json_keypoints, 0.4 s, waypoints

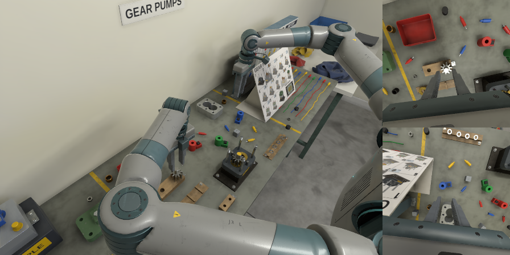R 662 -322 171, 0 0 -100, -3 100 0, 34. L 617 168 112, 0 0 -100, -9 -100 0, 38. Base. Camera 271 525 777, 45 -57 -69, -76 -65 4
{"right": {"points": [662.6, -322.6, 290.7, 663.1, -349.1, 170.6, 661.6, -295.5, 170.8]}, "left": {"points": [617.4, 167.6, 231.8, 614.8, 138.8, 111.8, 620.0, 196.7, 111.9]}, "base": [0.0, 0.0, 0.000]}

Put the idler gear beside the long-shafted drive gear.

{"right": {"points": [662.7, -322.4, 290.8, 663.1, -348.9, 170.7, 661.7, -295.3, 170.9]}, "left": {"points": [618.1, 168.7, 192.6, 615.7, 139.9, 72.6, 620.9, 197.8, 72.7]}}
